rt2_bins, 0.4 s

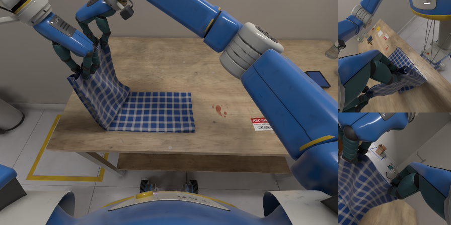R 551 229 1158, 0 19 -98, 0 98 19, 0, tips 15 33 124, 21 46 124, 4 44 124. L 422 230 1158, 0 19 -98, 0 98 19, 0, tips 14 -36 125, 22 -49 125, 4 -48 125. Base. Head 0 58. Camera 121 7 1443, 53 0 -85, 0 -100 0

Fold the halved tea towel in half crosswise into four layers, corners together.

0 129 74 103 151 127 128 255 128 128 128 128 128 128 128 128 128 128 74 102 151 128 128 255 128 128 128 128 128 128 128 128 128 128 128 128 128 128
